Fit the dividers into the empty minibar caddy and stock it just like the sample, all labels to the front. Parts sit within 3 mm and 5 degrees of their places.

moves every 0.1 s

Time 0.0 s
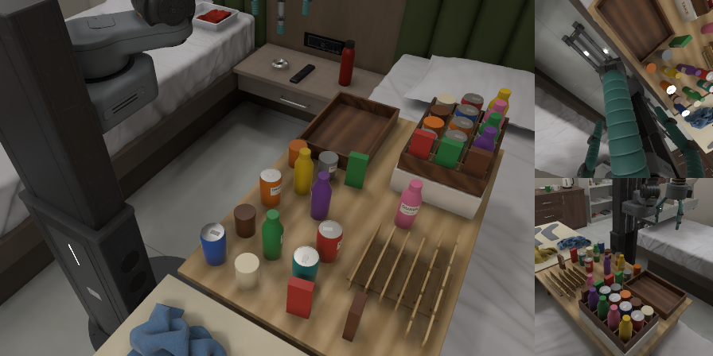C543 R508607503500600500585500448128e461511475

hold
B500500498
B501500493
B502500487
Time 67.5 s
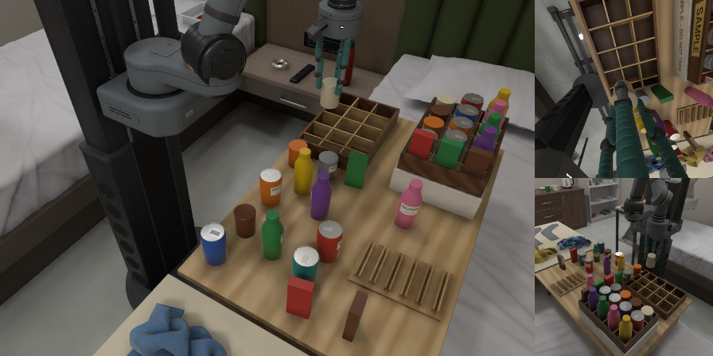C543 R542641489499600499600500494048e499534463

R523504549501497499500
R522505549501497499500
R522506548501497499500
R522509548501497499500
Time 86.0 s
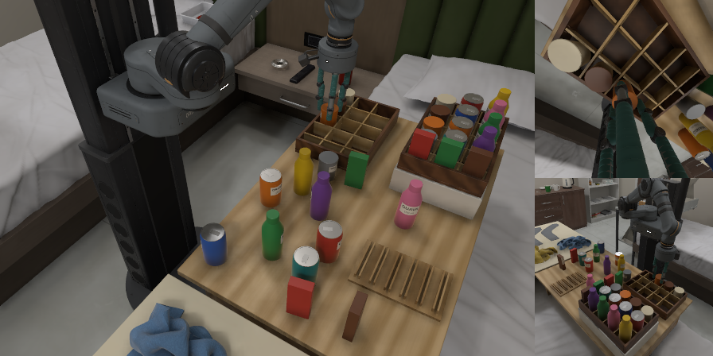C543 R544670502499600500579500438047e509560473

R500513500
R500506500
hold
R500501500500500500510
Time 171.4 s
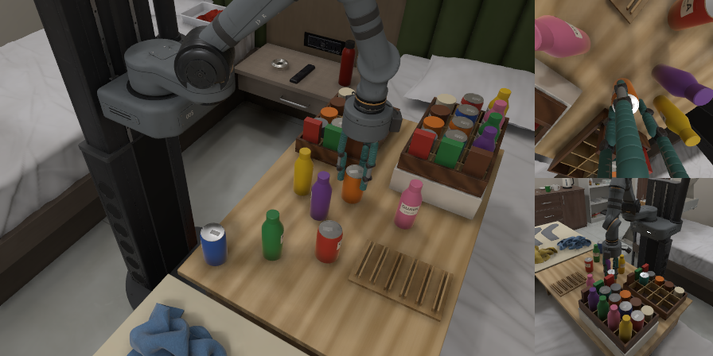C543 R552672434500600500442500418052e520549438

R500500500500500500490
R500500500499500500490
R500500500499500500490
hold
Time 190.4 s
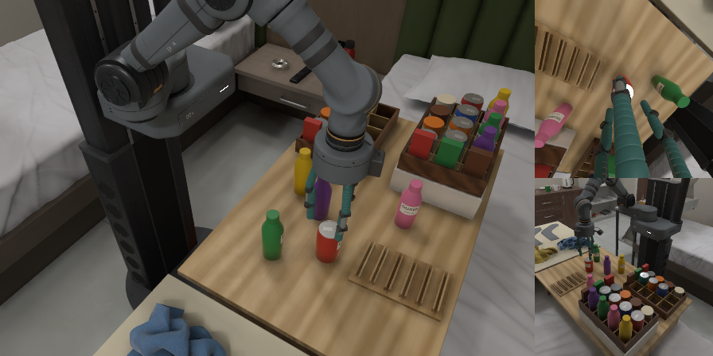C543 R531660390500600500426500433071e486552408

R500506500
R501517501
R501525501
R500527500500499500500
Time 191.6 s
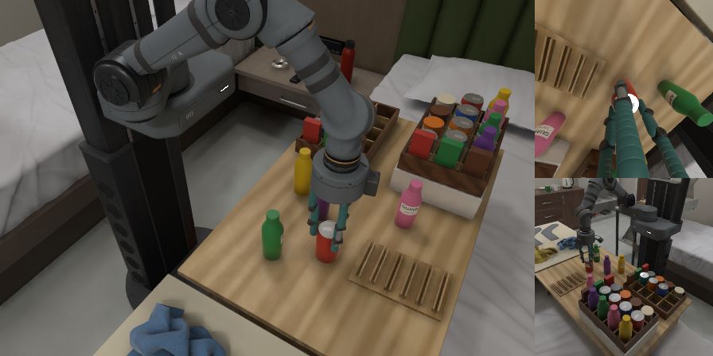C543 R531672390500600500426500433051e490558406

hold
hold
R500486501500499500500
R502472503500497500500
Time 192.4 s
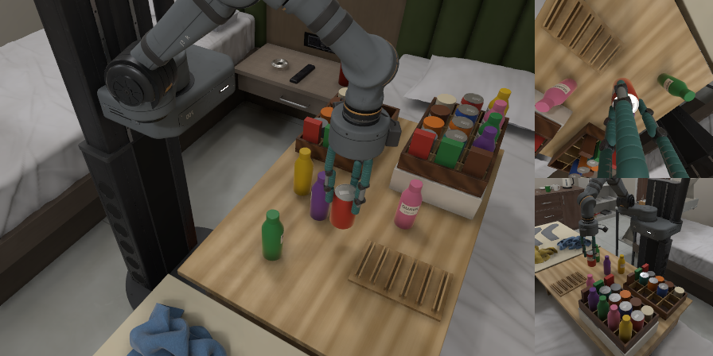C543 R540652401500600499449499414051e490549413

R532477539500471500500
R531480541500470500500
R527483544500470500500e516502523
R524485547500469500500
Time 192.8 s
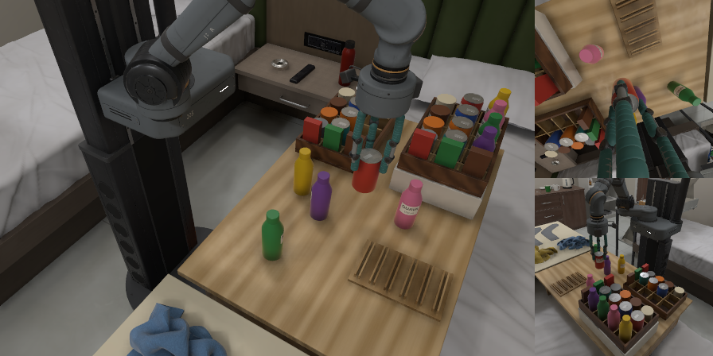C543 R553644419500600499492499400051e498549423

R520488550500469500500
R519490551501469499500
R516493552501469500500
R514494553500470500500
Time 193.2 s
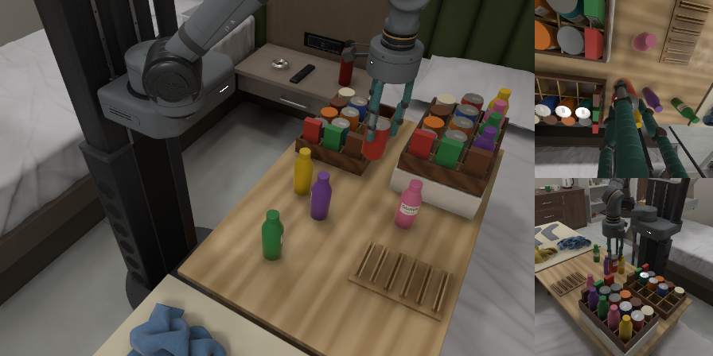C543 R561640442500600500539500408051e505549435

R511495554500470500500
R510496554500470500500
R509497554501471500500
R509497554501471500500
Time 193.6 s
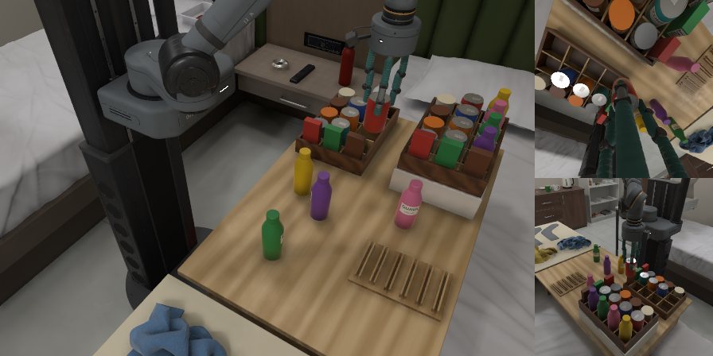C543 R566639465500600500575500434051e511550448

R507498554500471499500
R506499554500470499500
R506499555500470500500
R507499554500471500500
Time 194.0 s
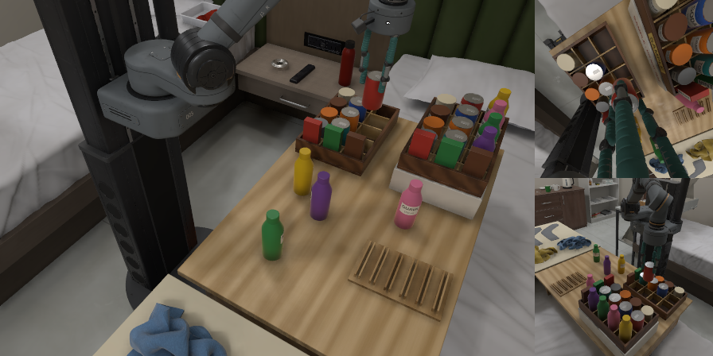C543 R569638489500600499597500474051e517552463

R507501555501471500500e513514535
R507503554501471499500
R506509552500472499500
R506515549500474499500
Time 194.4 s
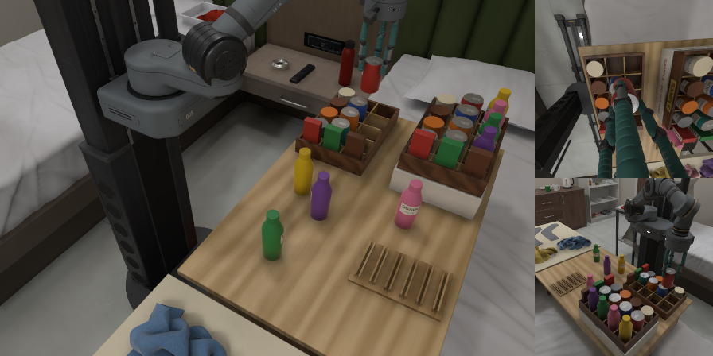C543 R572641512500600499599500517051e523559480

R505522535501482499500
R503524517501490499500
R501515504
R500504500
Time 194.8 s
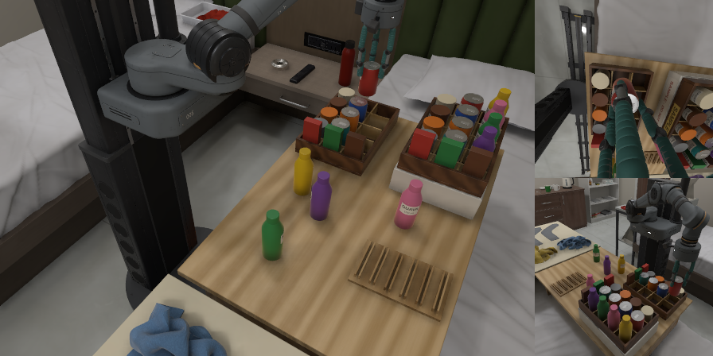C543 R574649520501600500595499531051e526565487

hold
hold
R501510500
R501521500
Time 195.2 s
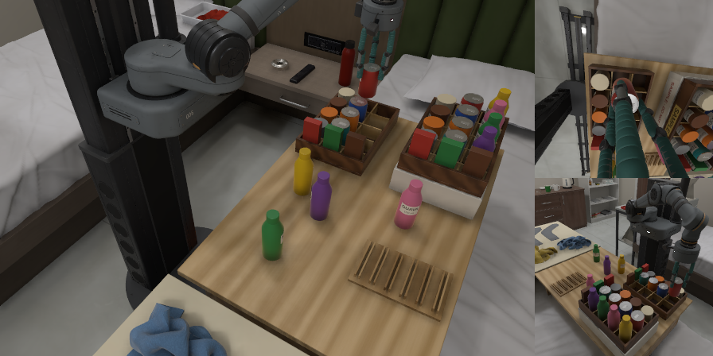C543 R574652520501600500595499530051e526566487

R501526500
R500524500
R499522500
R500521499
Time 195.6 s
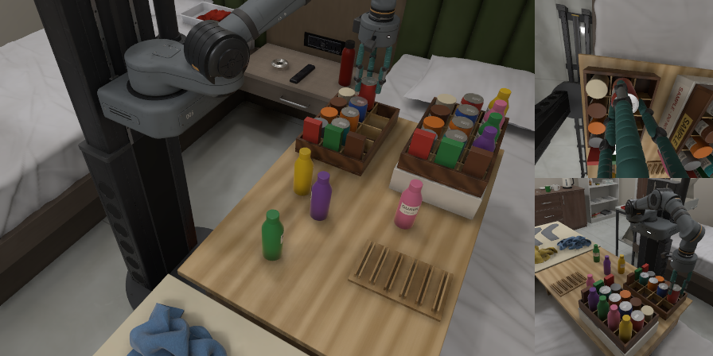C543 R574663520501600500595500530051e527571488

R500522499
R500521500
R500513500
R500505500
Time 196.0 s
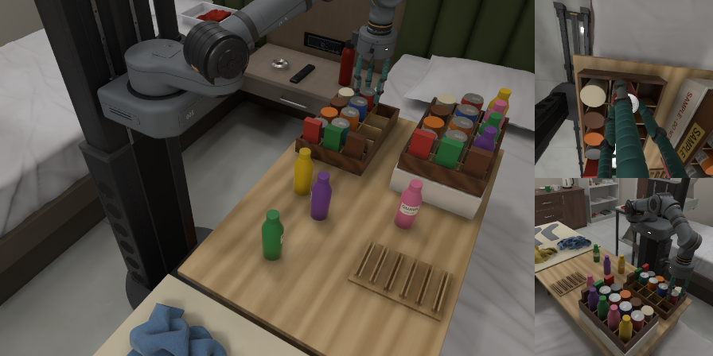C543 R574670520501600500595500530051e528575488

hold
R500501500500501500510
hold
hold
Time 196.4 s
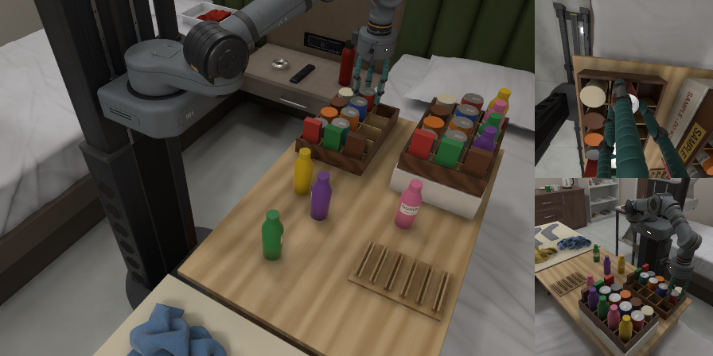C543 R574670520501600500596500529060e529576488

hold
hold
hold
R500488500e498497498
R498475498500501500500
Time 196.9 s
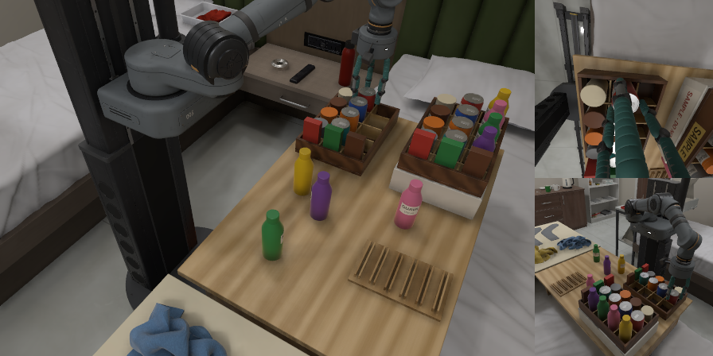C543 R574669520500600500596500529061e528575488

R493468490500506500500
R486470480500513501497
R480477468500521501500
R474485459500527500496
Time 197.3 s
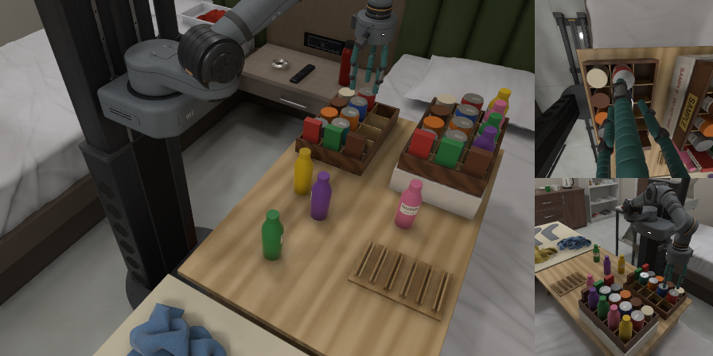C543 R569656512501600500599499511058e522565480

R471491455500530500500
R470493454500530501500
R471495455500530502500
R471496455499530502497
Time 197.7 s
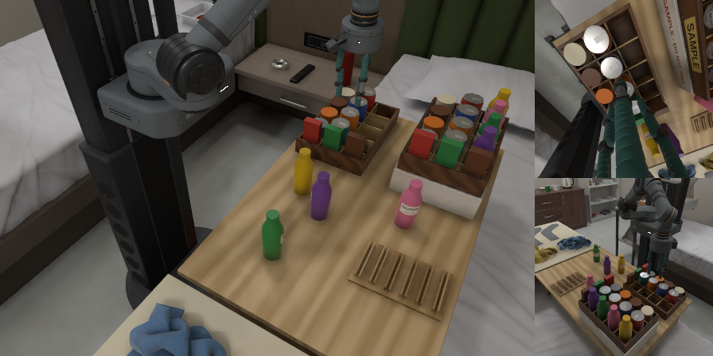C543 R556653492501600501594499466057e509555464

R470496454499530501500
R470495454500530501500e470488469
R471495455500530501500
R471495455500530501497
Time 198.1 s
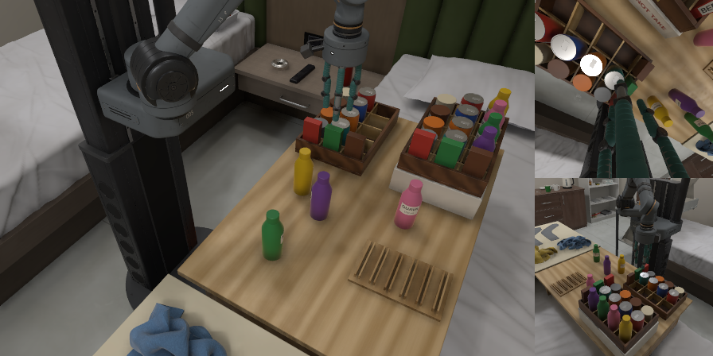C543 R542651472501600500569499428054e495549451

R471496455500530501500
R471496455500530501500
R471496454500530501500
R471497456499529501497
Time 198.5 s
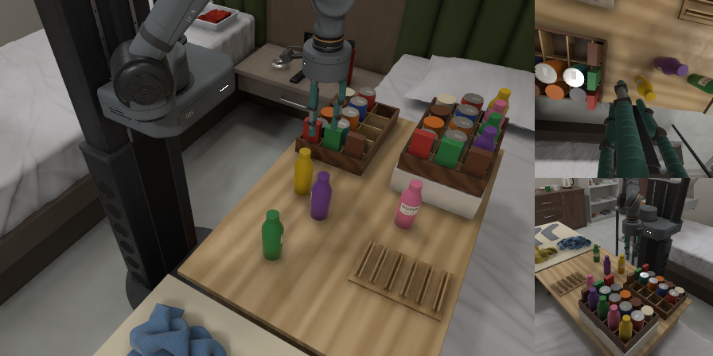C543 R531649455501600500535500406051e481542439

R476500464499524502500
R483503474500517501500
R492503486500509501500
hold
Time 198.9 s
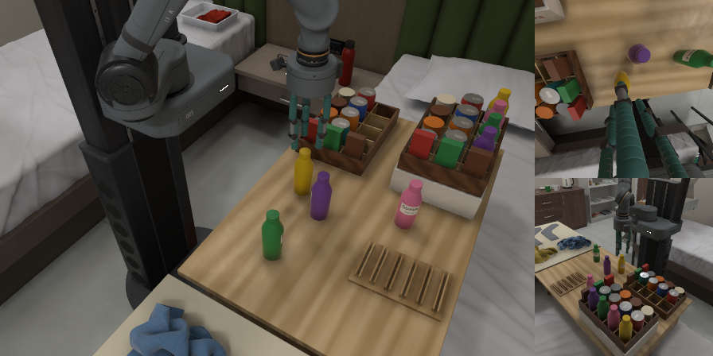C543 R521649441501600500503500400048e474540434

hold
hold
R500500500
hold
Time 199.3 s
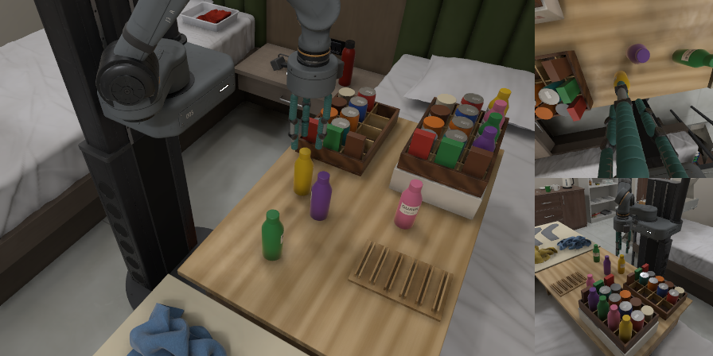C543 R521649441500600500503500400048e475540434

R500505500
R499513501
R499519501
R500520500
